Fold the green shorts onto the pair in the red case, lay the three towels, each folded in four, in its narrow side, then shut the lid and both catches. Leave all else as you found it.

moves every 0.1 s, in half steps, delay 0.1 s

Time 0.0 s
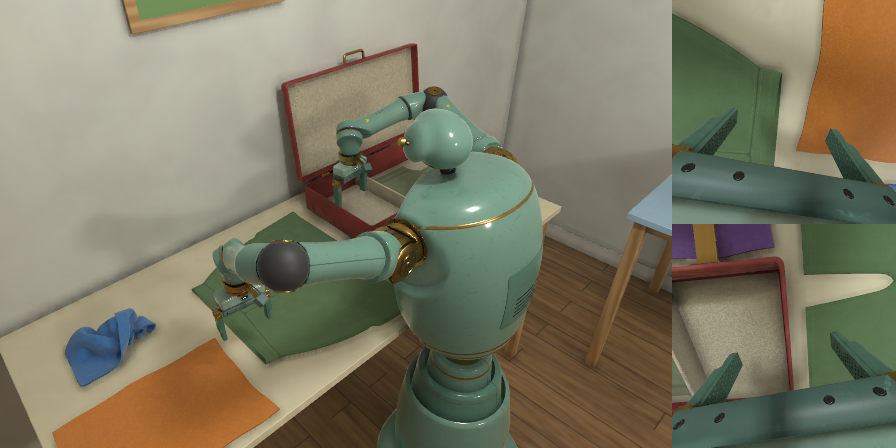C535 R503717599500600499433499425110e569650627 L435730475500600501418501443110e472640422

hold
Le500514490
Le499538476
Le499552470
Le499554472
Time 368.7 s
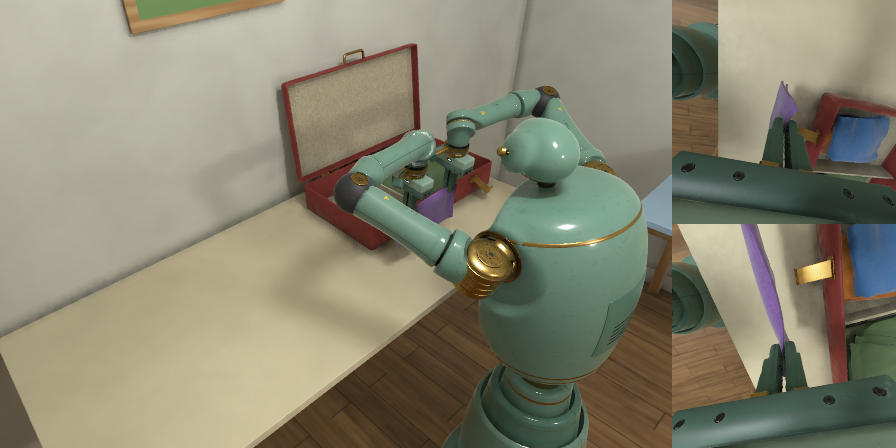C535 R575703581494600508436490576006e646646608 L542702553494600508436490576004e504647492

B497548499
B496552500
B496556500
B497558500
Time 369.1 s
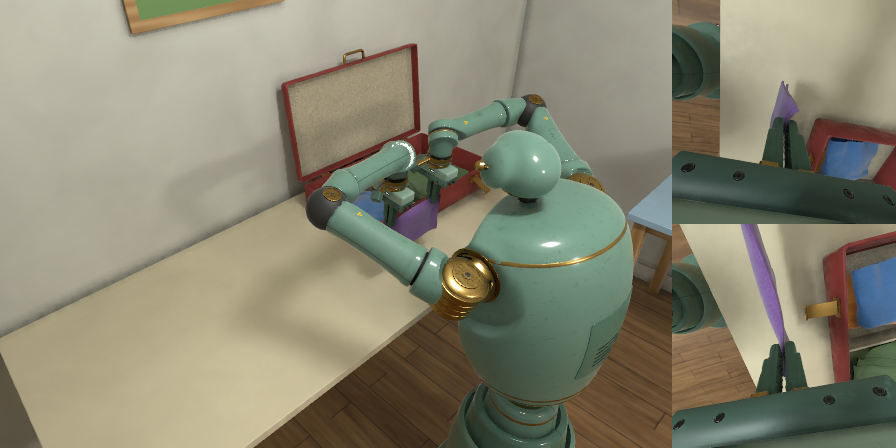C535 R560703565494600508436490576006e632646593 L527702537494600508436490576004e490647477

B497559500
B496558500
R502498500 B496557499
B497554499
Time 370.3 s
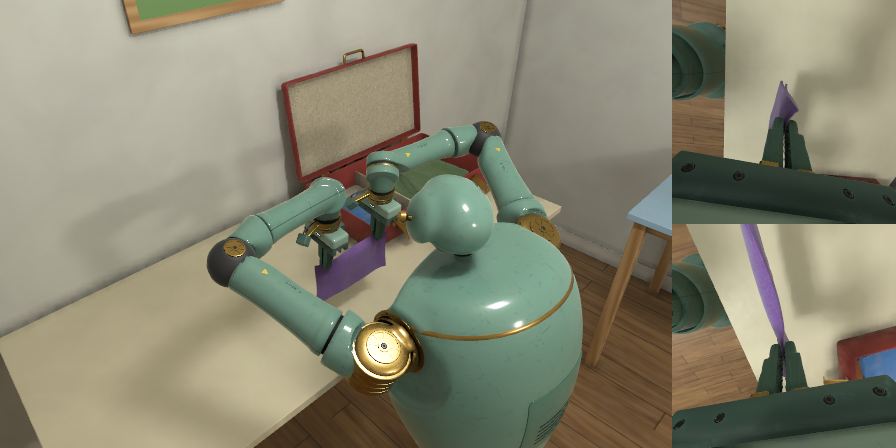C535 R518702524494600508436490576006e588646550 L485702496494600508436490576004e446647434

hold
hold
hold
hold
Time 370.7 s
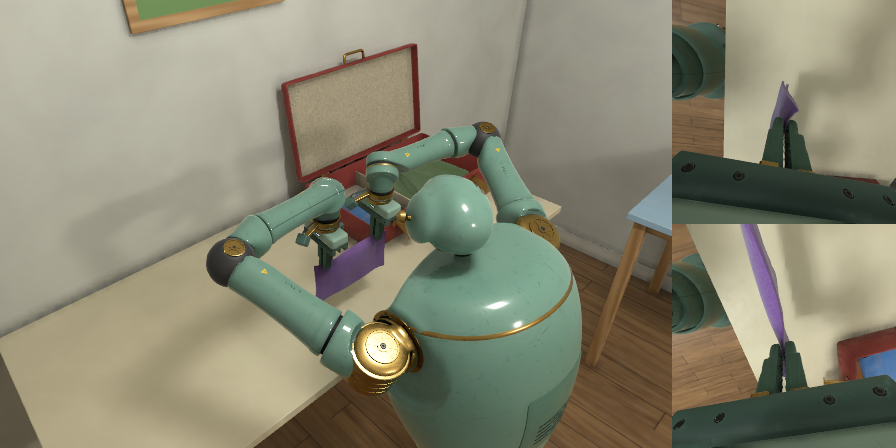C535 R518702524494600508436490576006e588646550 L485702496494600508436490576004e446647434

hold
hold
R487506515 L487506515
R472512533 L472512533
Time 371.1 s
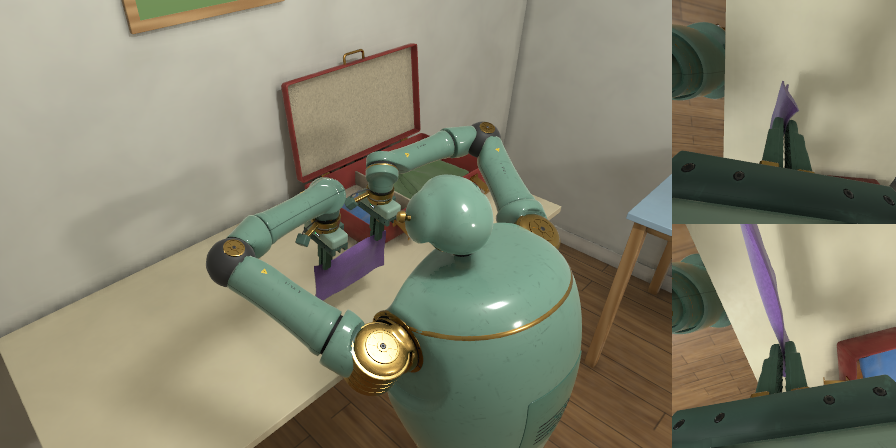C535 R518702525494600508436490576006e588646550 L485702497494599508436490576004e446647434

R466516542 L466516540
R466516544502500502500 L464516542502500502500
R466516542 L464516542
R464518544 L464518544
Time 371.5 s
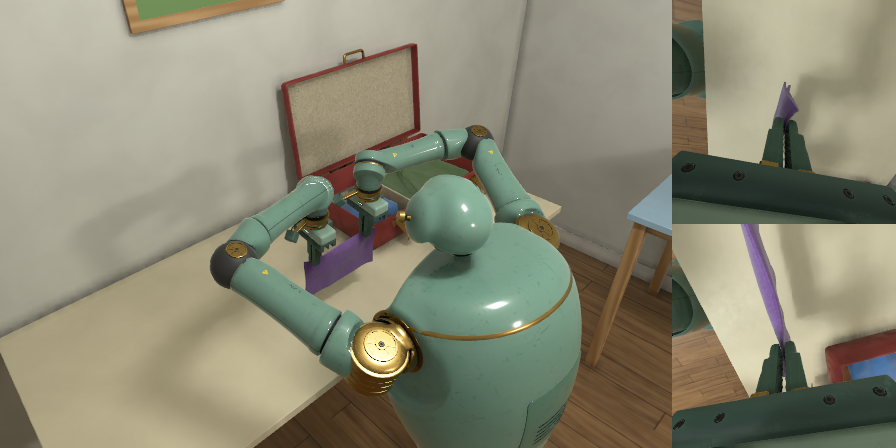C535 R510706534493599508436490576006e584648550 L477706506494600508436490576004e446651438

R462520546 L460522546504500502500
R462522548502500502500 L460522546
R464522546504500502500 L464522546
R466522544 L464522544502500504500
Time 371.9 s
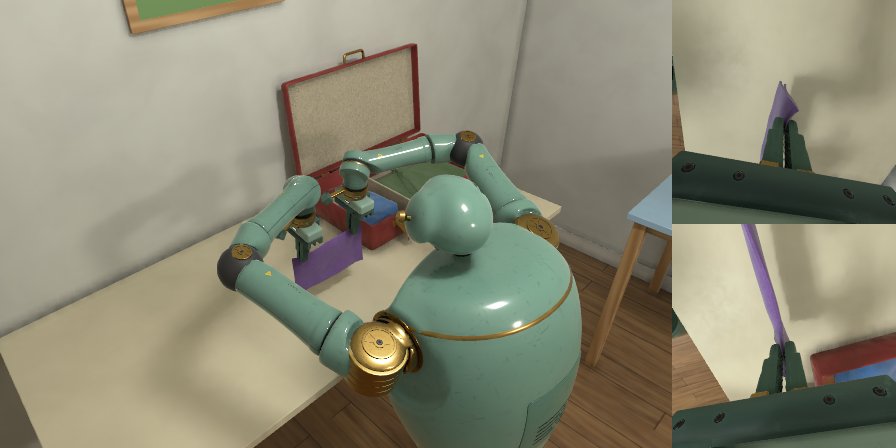C535 R501711544493599508436489576006e578651549 L469711516493599509436489576004e447657443

R466524542 L464526542
R466526540502500502500 L466526540504500502500
R470528537504500502500 L470526537
R474528533 L474528531
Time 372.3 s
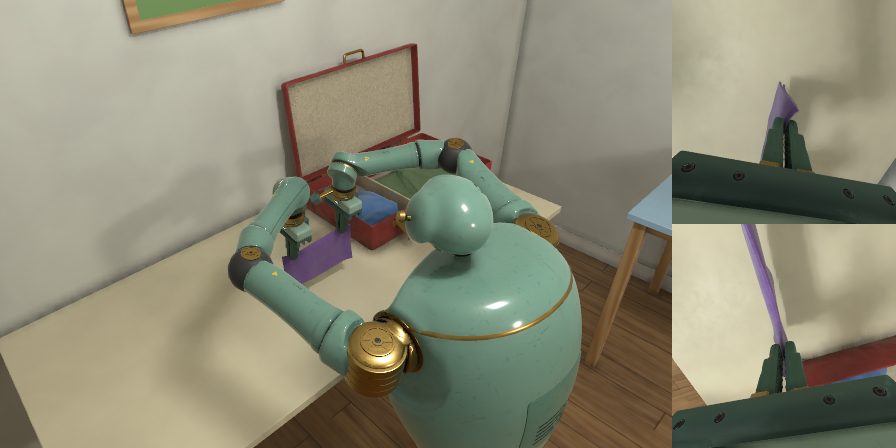C535 R494717553492599509436488576006e571656548 L461716525493599509436488576004e451663449

R479528529 L477530527504500504500
R483530523502500504500 L481530523
R487530513504500504500 L487530513
R494532508504500502500 L494530508504498504500
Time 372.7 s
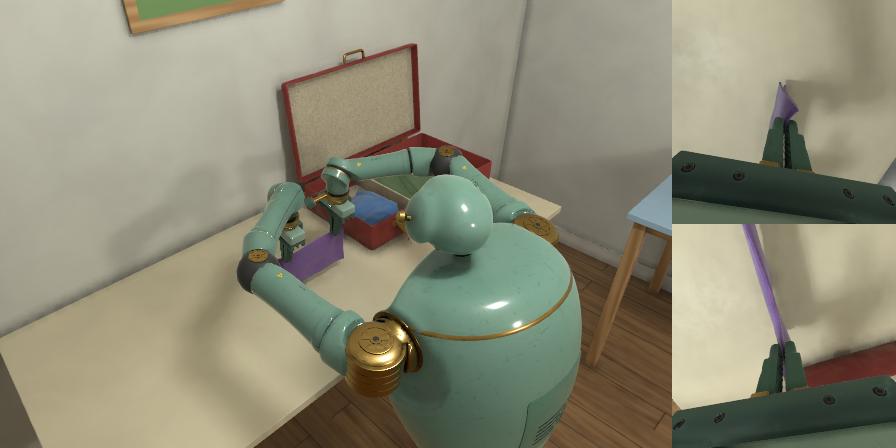C535 R489724559491599510437486576006e566660547 L456723531491599511436486576004e454669453

R500532502508500506500 L498532502508500506500
R504534496512500509500 L502532496512500509500
R506534492513500511500 L506534492513500511500
R508534490513500511500 L508532490513500511500
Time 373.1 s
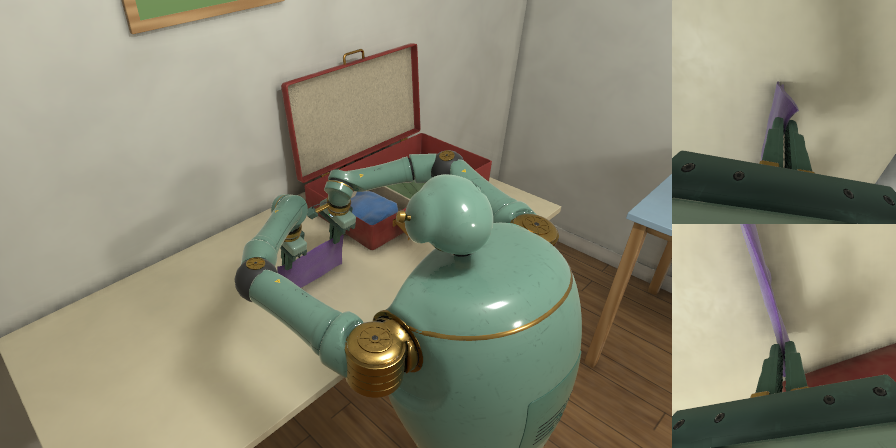C535 R489731559486598517437478575006e568665548 L456731531486598517437478575004e452673451

R511532489513498511500 L511530489513500511500
R511528487511500511500 L511528485513500511500
R515526481511500511500 L513526481511500511500
R519524479513500511500 L517524479511500511500
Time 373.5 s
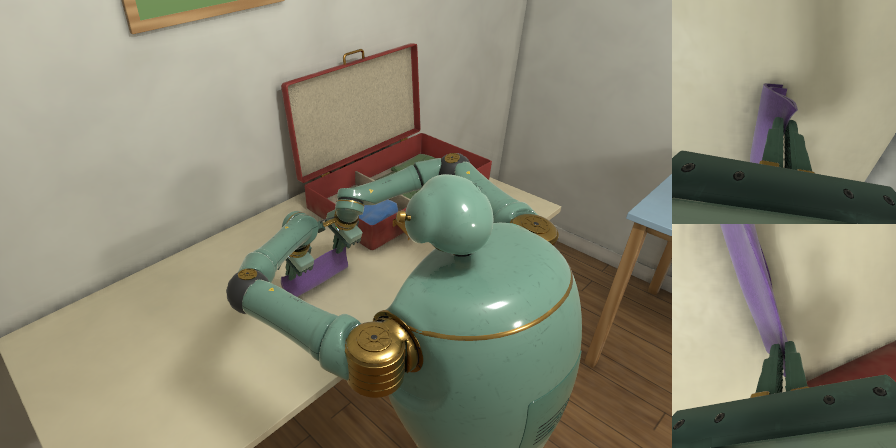C535 R491738557478594526440466572006e572668551 L458738528478594526439466572004e448676447

R521522475512500509500 L521524475512502509500
R521522473512500509500 L523522473512502509500
R523522471512500509500 L523520473511500511500
R523518471510500508500 L523518473511500511500
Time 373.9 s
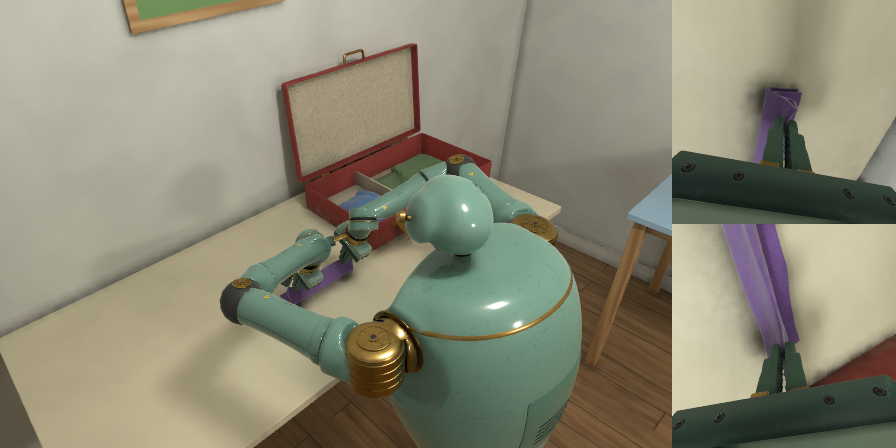C535 R496744551471589535442455568006e577670552 L463743523471589534442455568004e445679442

R523516473510500508500 L521516473510500508500e494504492
R519514475510500508500 L521514475510500506500
R519514475508500506500 L521514475508500506500
R519514475506500504500 L519514475506500506500
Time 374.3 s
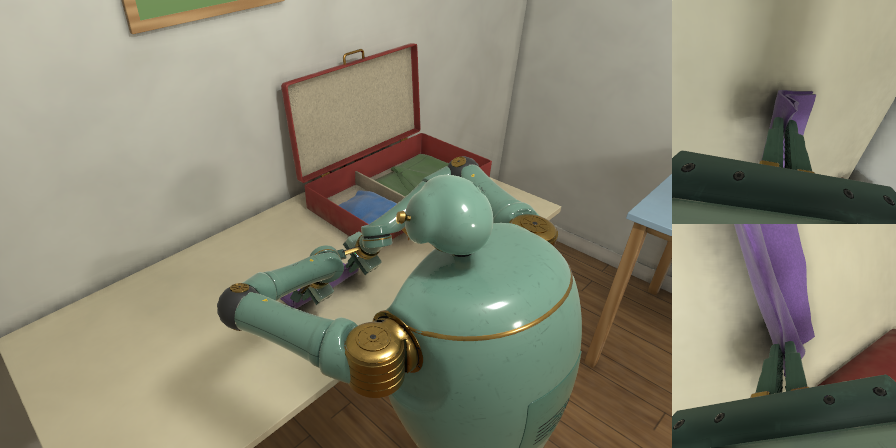C535 R501747545466585541446447565006e579672553 L468747517466585541445447565004e444681440

R519512477506500504500 L519512477506500504500
R519510479506500504500 L519510479506500504500
R519510479506500504500e488490495 L517508479506500506500
R515510477506500504500e470458491 L517508479506500504500
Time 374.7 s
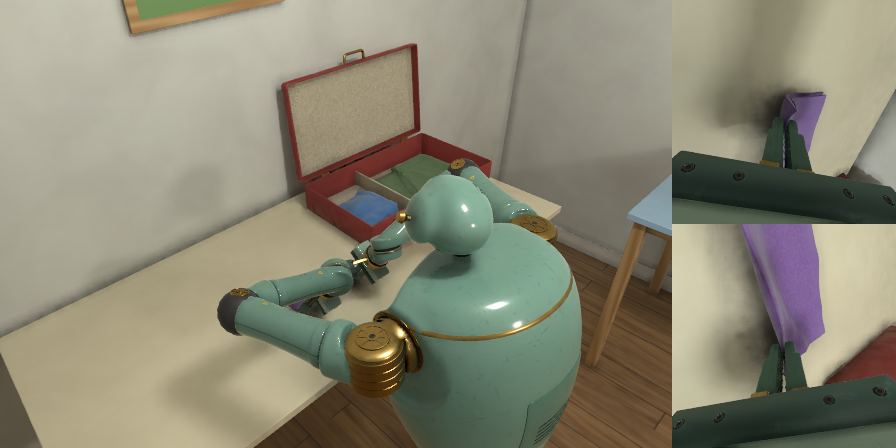C535 R505750540463581544448442563006e580674553 L472749512463581545448442562004e443683439

R513508477506500504500e451436480 L517508481504500504500
R515506481504500502500e440426467 L515508481504500504500
R515504481504500502500e436424459 L515506483506500504500
R515504485504500502500e432428449 L515504483
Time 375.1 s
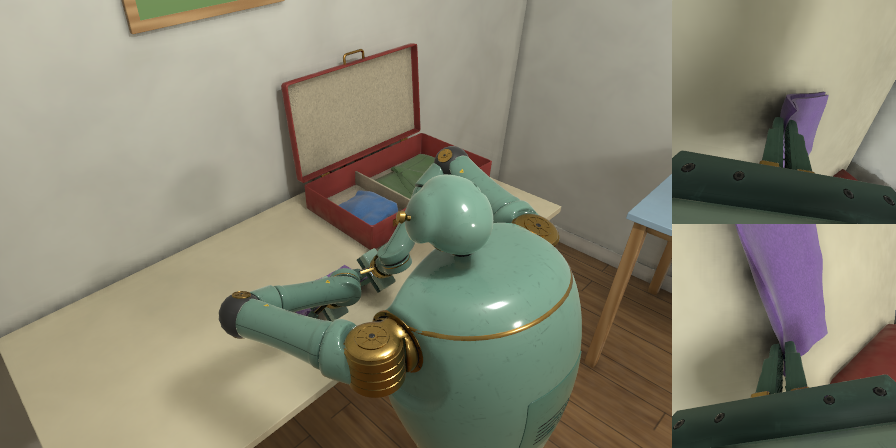C535 R508752536460578547449438560006e570662549 L475751508460579547449438560004e444685439

R513502487e440448449 L513504485504500502500
R511500489502502500500e458468462 L511504487504500502500
Re477484477 L506502492502500502500e504500502
hold
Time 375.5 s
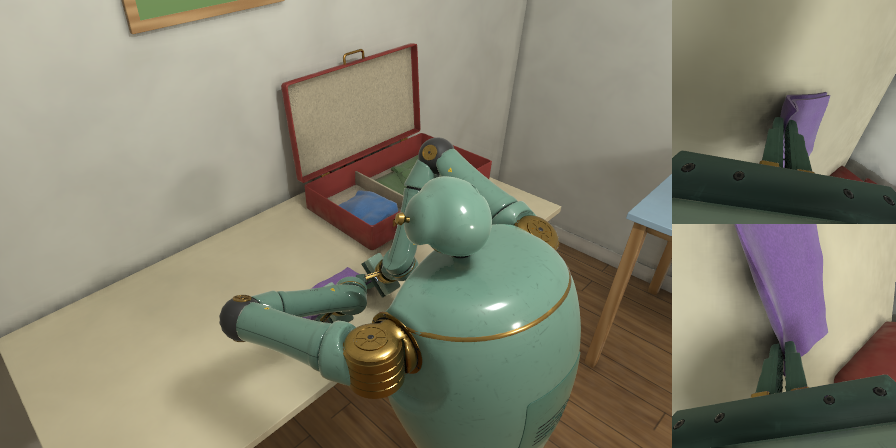C535 R511753533459577549450436559006e558650539 L478752505459577549450436559004e444688439

hold
hold
hold
hold
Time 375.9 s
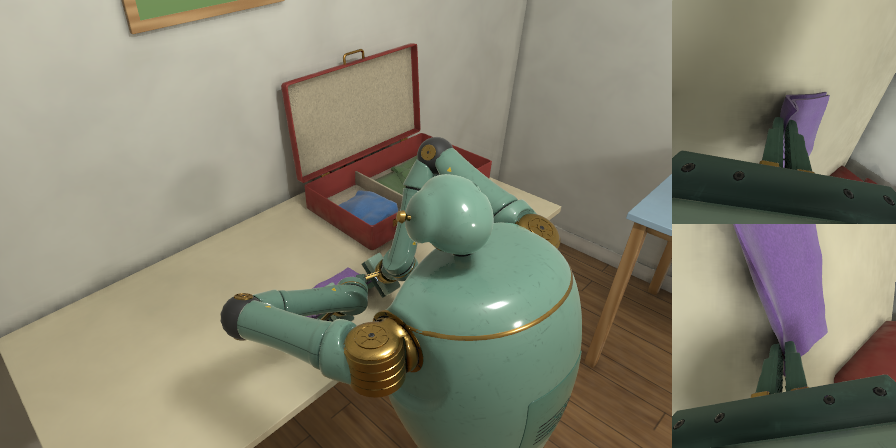C535 R511753533459577549450436559006e557649538 L478753505459577549451436559004e444687439

hold
R500498498500500500524 L500498500500500500526
hold
R500500500
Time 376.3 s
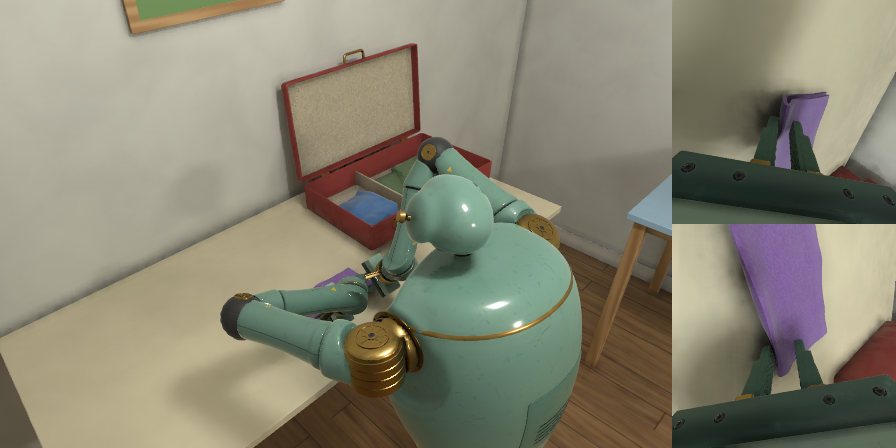C535 R511752533459577549450436559030e557649538 L478752505459577549450436559029e444687439

hold
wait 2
R502498498
R506496496 L504498498
R508496494498500500500 L506496496
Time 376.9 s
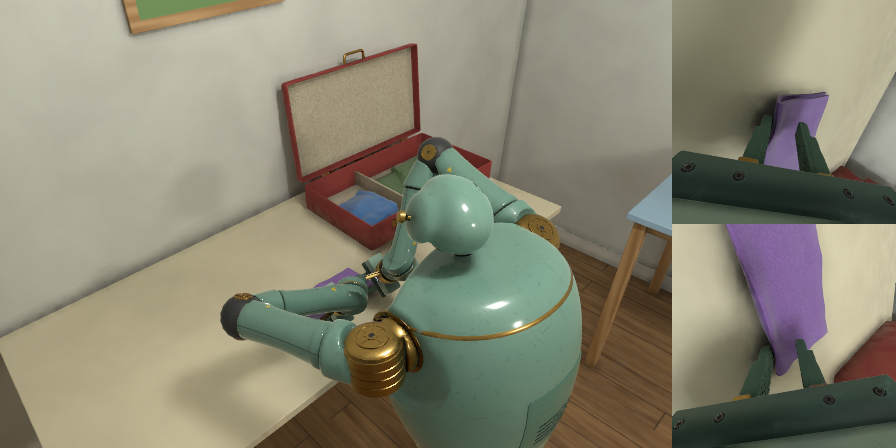C535 R511752533459577549450436559030e557649538 L478752505459577549451436559030e444687439

R508496494 L506496494498500498500
R508494492 L504496494
R506494492498500498500 L504494494498500498500
R506492492e513500511 L506492492
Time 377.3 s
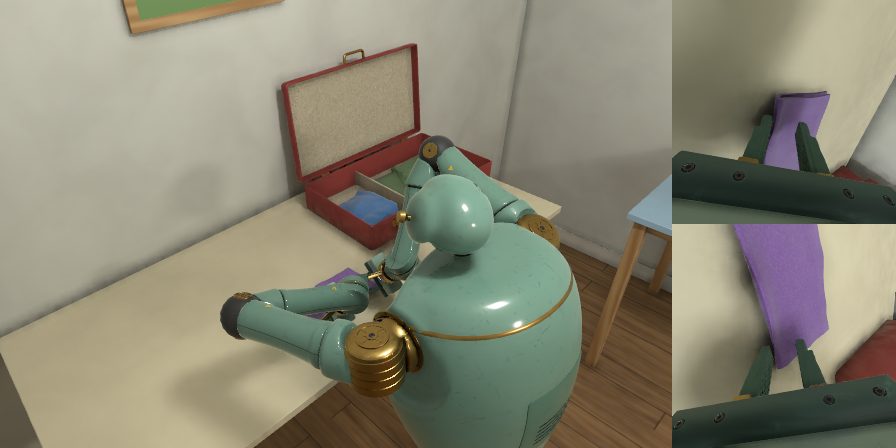C535 R513751531460578548450437560030e558648538 L479751504460578548450437559030e444687440

R506490492496500498500e523504517 L506492492498500498500
R506490494 L506490494496500498500
R506490494498498498500 L506486494
R504490492496500498500 L504488492498500498500
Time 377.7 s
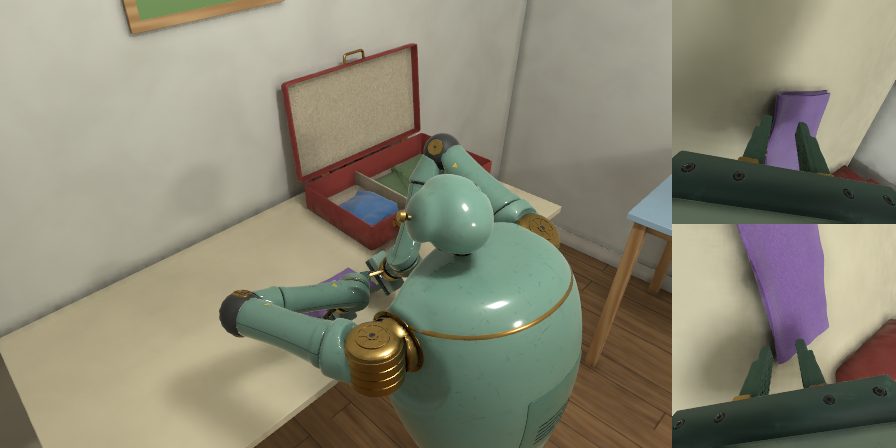C535 R514749530461579546449439561030e561648540 L481749502461579547449439561030e444685439

R502488494496500498500 L504486494496500498500
R502486496496500498500 L504486494496500498500
R502486496494502498500 L504484494496500498500
R500484496492506498503 L502482492494498496500
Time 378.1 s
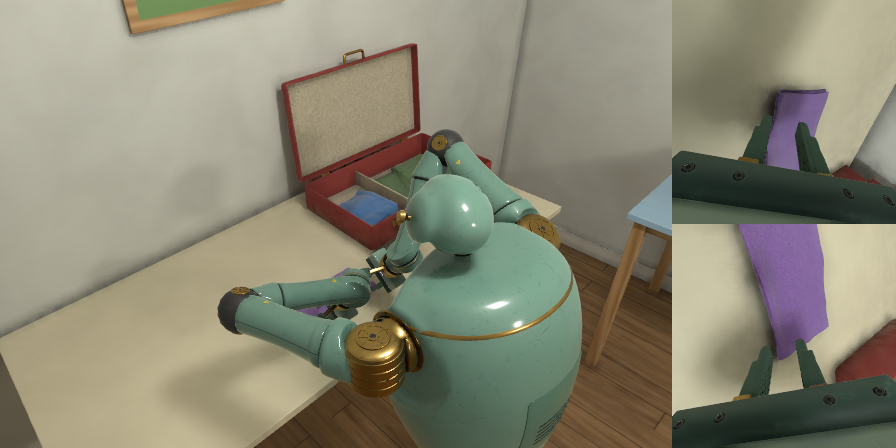C535 R515747529462582544448442563030e563646540 L482747501462581545448441562030e444683439

R498480498488512495500 L500480492492498494500
R498478498484516495500 L500476492490500492500
R496474498482516497500 L500470492489500489500
R496472498482516497504 L498466490489500489500
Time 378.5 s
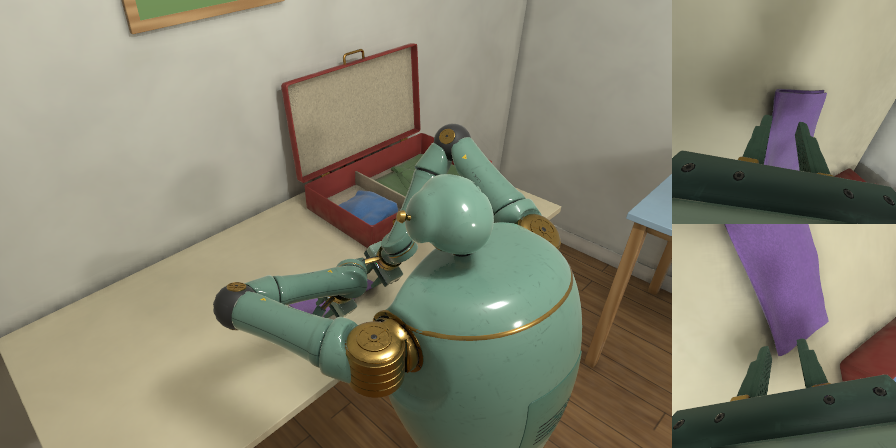C535 R514742528469587539453451573033e567642541 L482741499467585540445448565030e443678438

R494474498480518495500e529500513 L497466490488500491500
R492476498480518495500e529510517 L495466488486500491500
R494480500482518497500 L495468488487500489500
R492484500482520497504 L493468486489500489500
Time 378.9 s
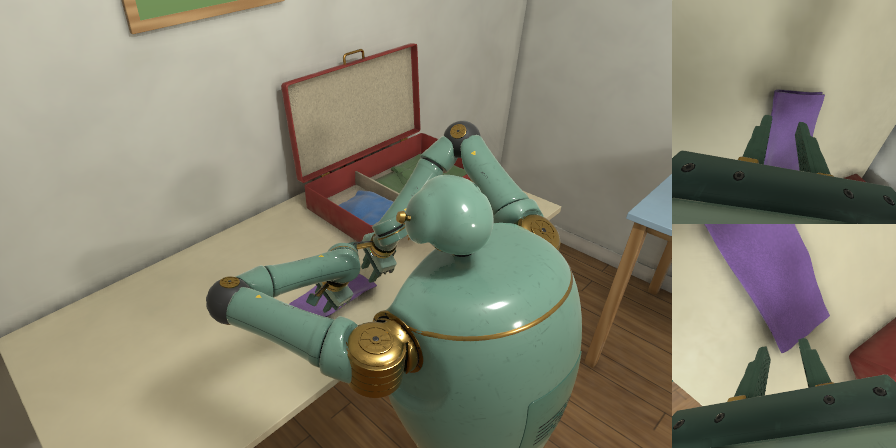C535 R513737528476593529462464585037e573642544 L481734497473591531441459570030e441672435

R490490498484522497500 L491472484490500492500
R490496498486526497500 L489476481492498494500
R490500498490532500500 L487478481492498496500
R488500497492534500504 L483478477492500496500
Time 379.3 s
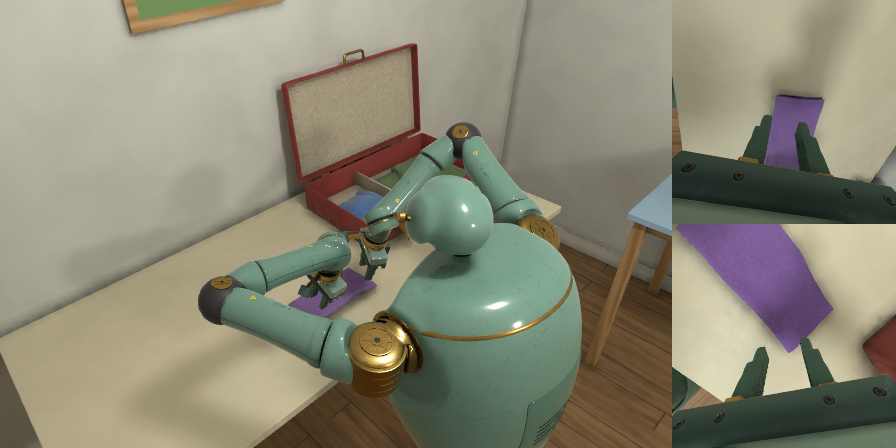C535 R511735528483596522479475594041e575643545 L479728493479595525439467572030e439667431

R484498499492534500500 L479478471494500496500
R484500499490534500500 L478478469494500496500
R482500499490534500500 L476480467494500496500
R482500499492532500503 L472480465494500496500
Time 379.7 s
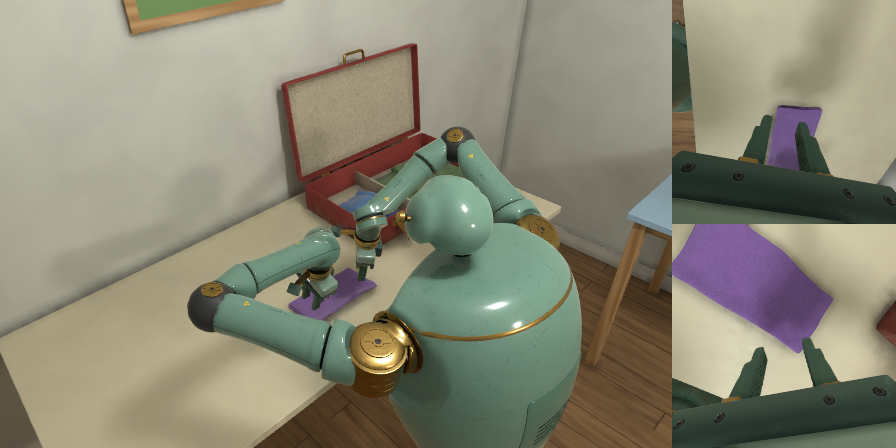C535 R507735527489598519504482598045e571646545 L474723487483596521438473573030e436664423

R480500499492532500500 L470482460494500496500
R478498501492530500500 L470484458494500496500
R478500501492530500500 L468484460494500496500
R478500501494530502503 L466484458494500498500
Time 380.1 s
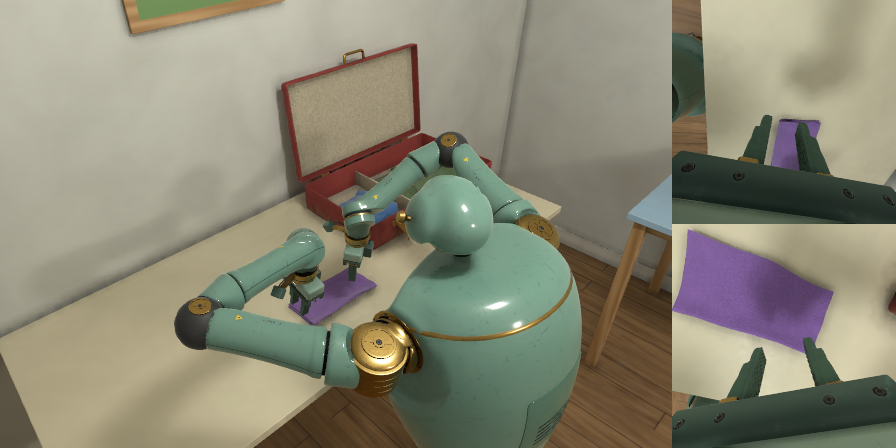C535 R502735527494599514528488595048e567649544 L468719478486598517437478575030e433663412

R480500501494528502500 L466484456494500498500
R478498499492526500500 L466486458496498496500
R476498499492526500500 L464488458496498496500
R478500501494526500503 L464490458494500498500
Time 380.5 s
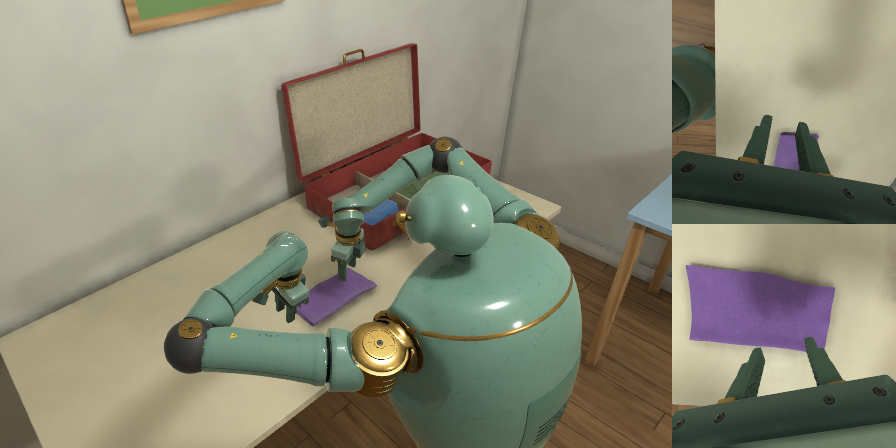C535 R497735527497600509548494587051e564652543 L460716469489598514436482575030e432663399

R480500501494524500500 L468490458494500498500
R480500501494522500500 L468490460496500498500
R480500501494522500500 L468492460496500498500
R480500501496520502500 L470494462496500498500
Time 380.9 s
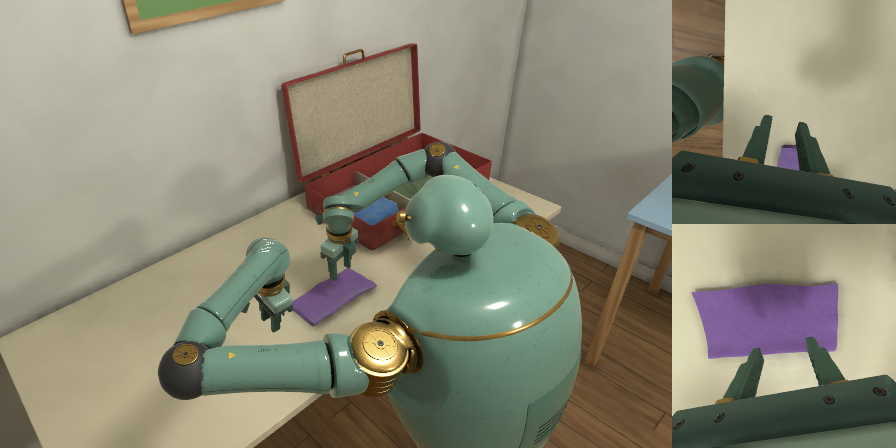C535 R492735528499600504565498576054e559655541 L452714458491599511436486576030e434664384

R482498501496518502500 L472494467496500498500
R484500499496516500503 L474494467496500498500
R484500499496516500500 L476494469496500498500
R488500499496512500500 L481496477
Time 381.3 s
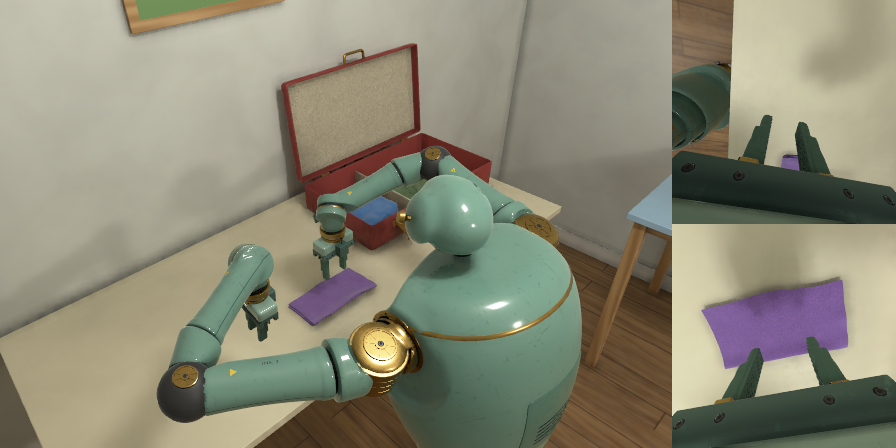C535 R489735528499600501574500568057e557657540 L447713452493599509436489576030e435665378

L493498490
hold
R500498500
hold
hold
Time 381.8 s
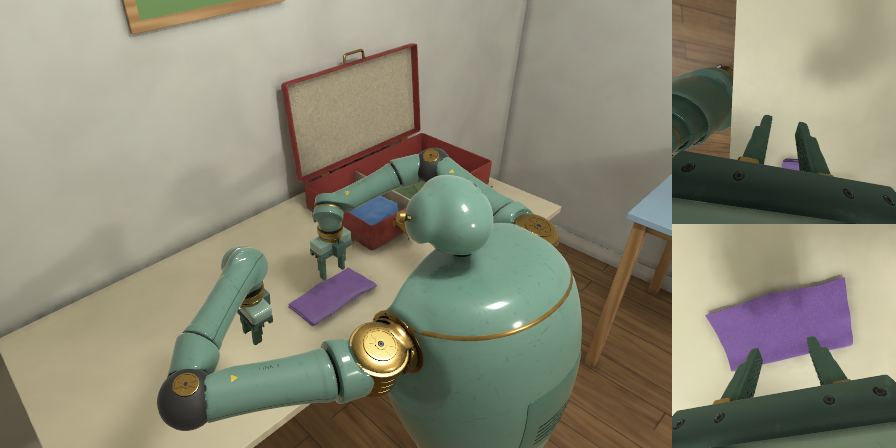C535 R487735528499600500576501565057e556658540 L445713450493599508436489576030e436666375

hold
R500514500
R500530498
R500542496500498500500
R500548496502496500500
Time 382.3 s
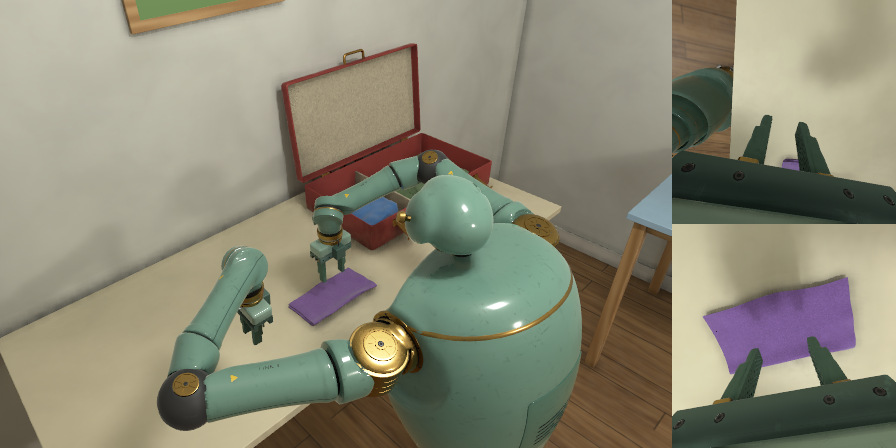C535 R487739527499600500576501565057e555660540 L445713450493599508436489576030e436666375

R500552496
R498548496500498500500
R498542496
R500534496500498500500
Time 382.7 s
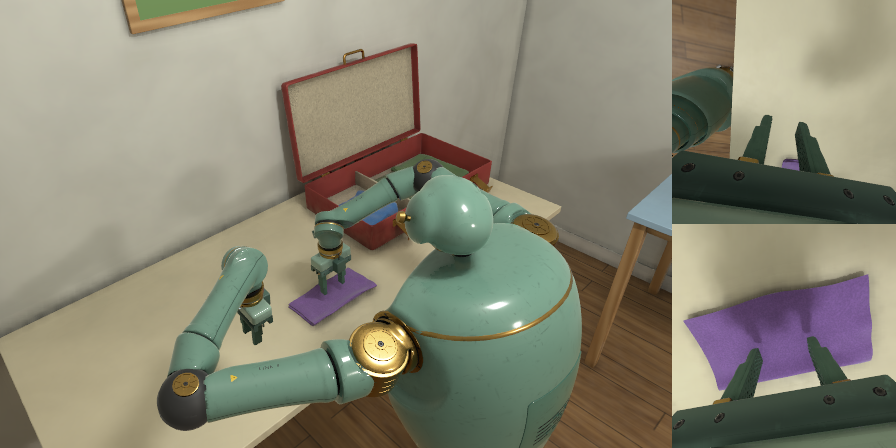C535 R487750527500600500575500567057e553667539 L445713450493599508436489576030e436666375

R500518498
hold
hold
hold
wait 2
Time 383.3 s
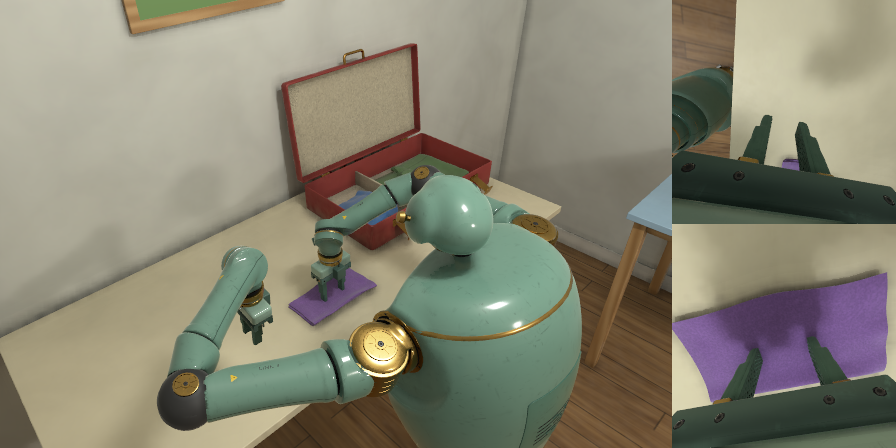C535 R487754526500600500574500567057e552670539 L445713450493599508436489576030e436666375

hold
R500498498
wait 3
R500502500
R500504500
R500506500
R500506500
